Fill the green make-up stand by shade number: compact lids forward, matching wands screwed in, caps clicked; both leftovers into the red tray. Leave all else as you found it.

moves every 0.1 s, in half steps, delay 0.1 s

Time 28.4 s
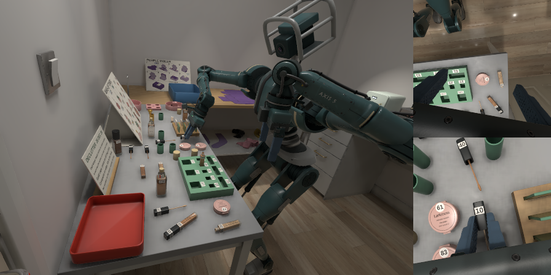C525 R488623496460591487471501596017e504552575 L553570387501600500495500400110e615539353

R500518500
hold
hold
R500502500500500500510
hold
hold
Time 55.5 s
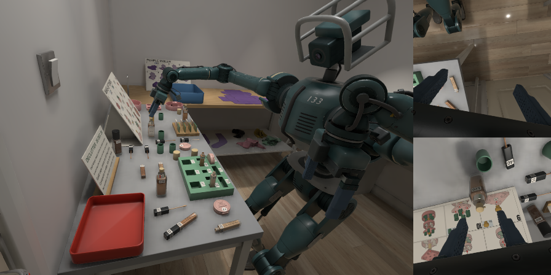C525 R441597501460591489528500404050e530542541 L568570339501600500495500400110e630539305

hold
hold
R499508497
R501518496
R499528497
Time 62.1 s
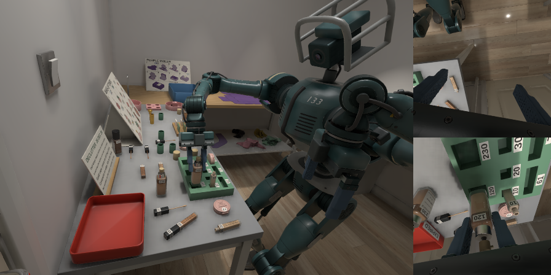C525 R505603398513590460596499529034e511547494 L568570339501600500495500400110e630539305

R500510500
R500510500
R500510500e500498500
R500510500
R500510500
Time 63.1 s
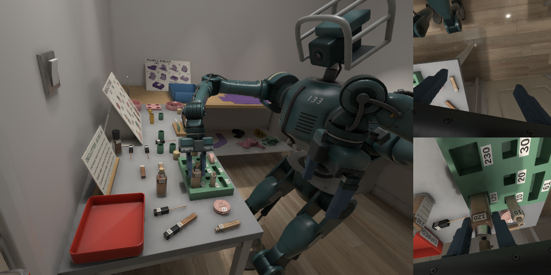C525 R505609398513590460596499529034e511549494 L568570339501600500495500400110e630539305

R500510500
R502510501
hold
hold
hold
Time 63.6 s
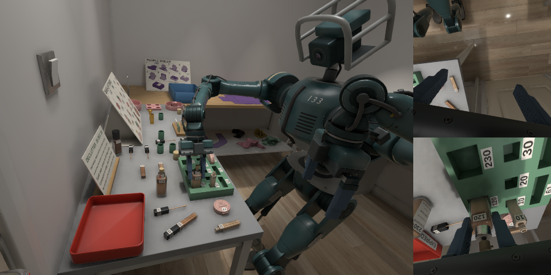C525 R505610398513591460596499529034e511550494 L568570339501600500495500400110e630539305

R500500500500500500512
hold
hold
hold
R500490500
R500474500
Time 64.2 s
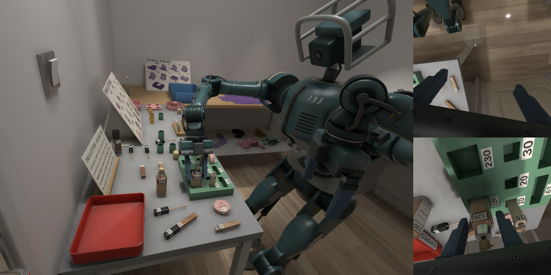C525 R505610398513591460596499529046e511550494 L568570339501600500495500400110e630539305

R496450499500502500500
R494424498500508500500e501458506
R482420495500528500504e502450504
R461434491500556500500e504450498
R447458489501574498500e505454489
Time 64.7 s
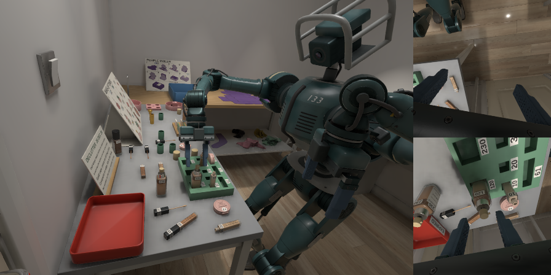C525 R502594397507591458599499514050e512540494 L568570339501600500495500400110e630539305

R444470487500580500500e506456480
R446480491500580500500e506462473
R446488491500582500500e507468464
R445498492500582500500e508472455
R447506493500582500500
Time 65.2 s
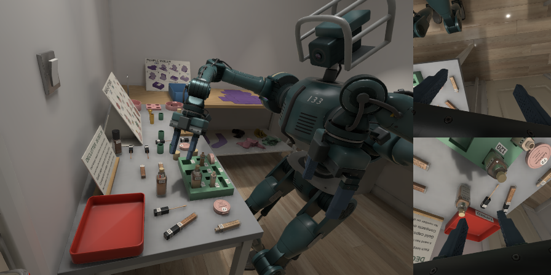C525 R485588394475591467578499437050e514530486 L568570339501600500495500400110e630539305

R448516494500580500500
R450526496500578500500
R461534498500564500500
R479538498499536502500
R493530500501514503500
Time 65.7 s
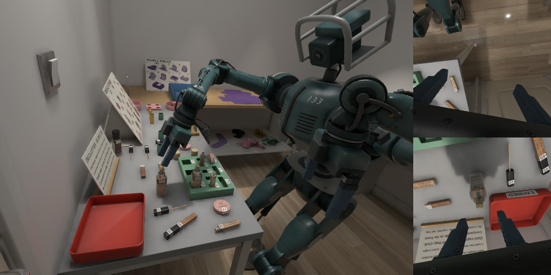C525 R474596393461591488528499404050e515532472 L568570339501600500495500400110e630539305

R500514500
R500504500500500500500
hold
R500500500
R500504500
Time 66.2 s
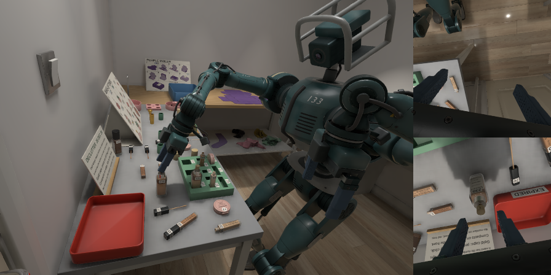C525 R474598393460591489526499404050e515533471 L568570339501600500495500400110e630539305

R500510500500498500500
R502522501e499504497
R502532501
R501538498
R500540500
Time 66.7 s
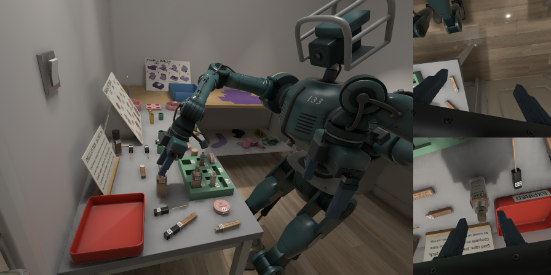C525 R474604393460591488527499404050e515536470 L568570339501600500495500400110e630539305

R500540500
R500538500
R500530500
R500518500
R500508500
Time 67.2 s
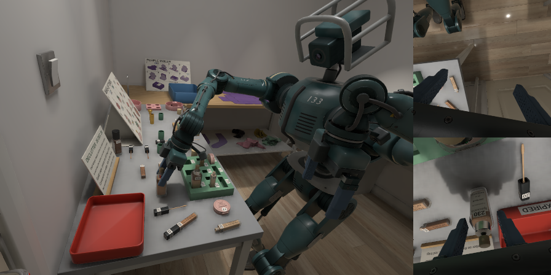C525 R474612393460591488527499404050e515541470 L568570339501600500495500400110e630539305

hold
hold
R500500500500500500478
hold
hold
hold
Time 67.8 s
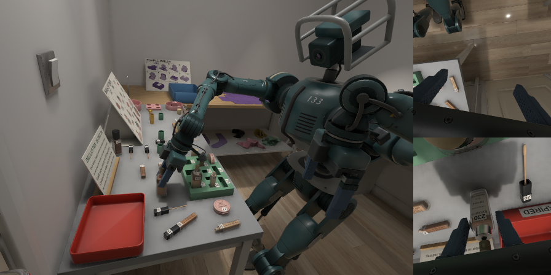C525 R474613393460591488527499404034e515541470 L568570339501600500495500400110e630539305

hold
hold
R500500500500500500493
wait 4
R500490500
R500478500
R500460500e502474504
R500450500e504466505
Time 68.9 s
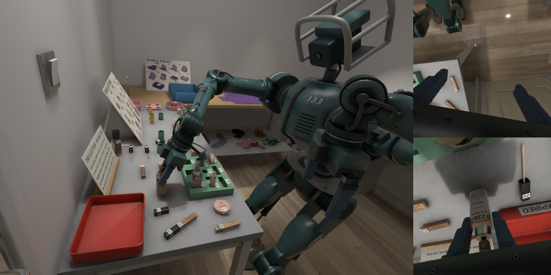C525 R474610393460591488527499404034e515538470 L568570339501600500495500400110e630539305

R500456500
R500472500
R500486500
hold
hold
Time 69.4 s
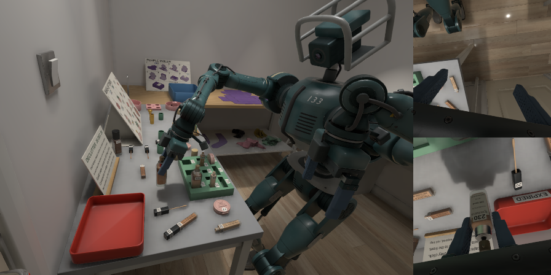C525 R474602393460591488527499404034e515534471 L568570339501600500495500400110e630539305

hold
R511498509
R522496522
R538492540500498500500
R553490554
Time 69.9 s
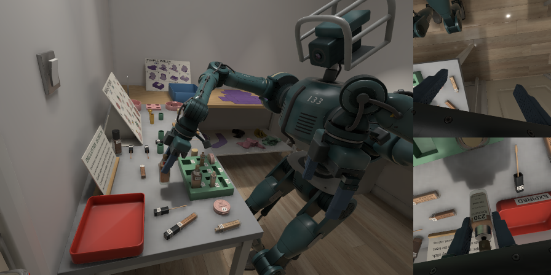C525 R479601398460591488528499404034e514532476 L568570339501600500495500400110e630539305

R562488563e498468564
R566490563e502468562
R564496562500498500500e503476560
R558502558
R538514537
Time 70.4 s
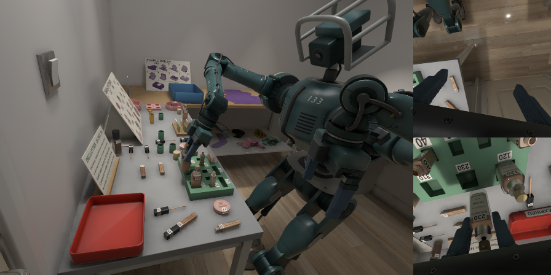C525 R495599414460591487529499404034e515525493 L568570339501600500495500400110e630539305

R518524517501500498500
R505518503
R502506501
hold
hold
hold
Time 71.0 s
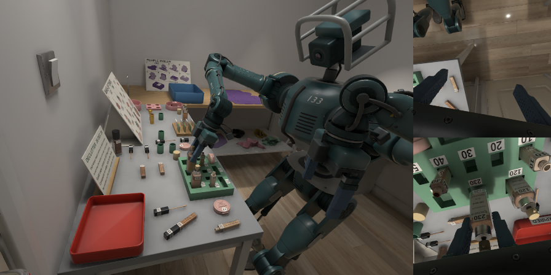C525 R498602416460591487529499404034e514527494 L568570339501600500495500400110e630539305

R500504500
R500508500
R500510500
R500510500
R500510500
R500510500
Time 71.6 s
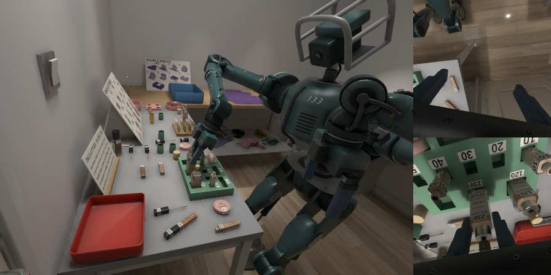C525 R498605416460591487529499404034e514528494 L568570339501600500495500400110e630539305

R500510500
R501510498
R501510498
R502510501
R502510501
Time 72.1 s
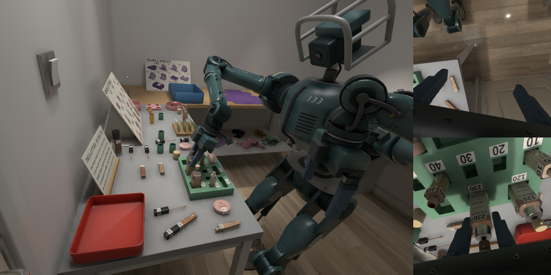C525 R498608416460591487529499404034e513530493 L568570339501600500495500400110e630539305

R500510500
R500510500
R500510500
R500506500
hold
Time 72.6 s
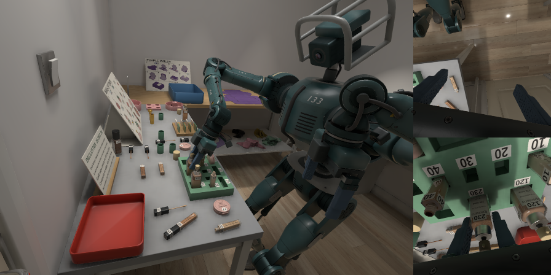C525 R498611416460591487529499404034e513532493 L568570339501600500495500400110e630539305

hold
R500500500500500500512
hold
hold
hold
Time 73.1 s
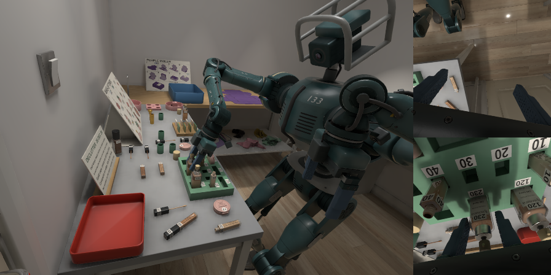C525 R498611416460591487529499404046e513532493 L568570339501600500495500400110e630539305

R500496500
R500480500e504482501
R501458503500498500500
R499430512505488496500
R501416524511474491526
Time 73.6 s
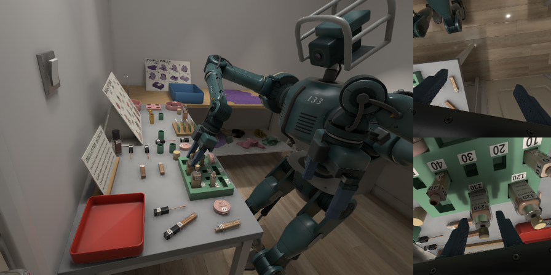C525 R498602417462591487533500406046e514526496 L568570339501600500495500400110e630539305

R499432545521452483500
R500458565529432474500
R498472575533422472500
R497478577534422474500e508498534
R496488582539420478500e507496522
